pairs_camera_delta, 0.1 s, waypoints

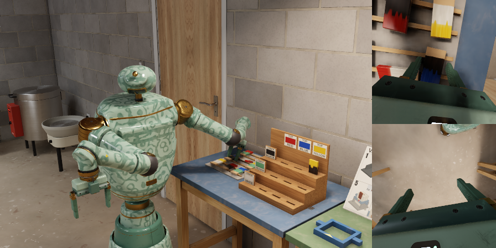R -331 300 1368, 3 96 29, 80 -19 57, 110. L 278 198 2314, -29 95 7, -53 -22 82, 61. Base. Camera 1663, -3 -96 -29

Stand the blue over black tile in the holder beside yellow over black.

R: position x=+0 y=+0 z=-1 | L: position x=+0 y=+0 z=+0 rotation rx=+0.4 ry=+0.3 rz=-0.5 grip=-26 | base forward=+0 left=+0 turn_left=-0.1
